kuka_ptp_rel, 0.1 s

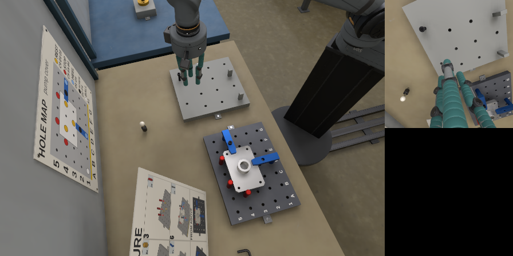R joints 17 30 56 52 -24 85 32, 543 -406 999, 0 0 -100, -97 24 0, 32. Torso joints 824. Base. Camera 923 -52 1606, -34 -33 -88, -64 77 -4

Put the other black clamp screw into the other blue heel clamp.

PTP_REL {A1 5.33, A2 -4.57, A3 2.23, A4 -3.91, A5 -0.78, A6 2.27, A7 -9.89}
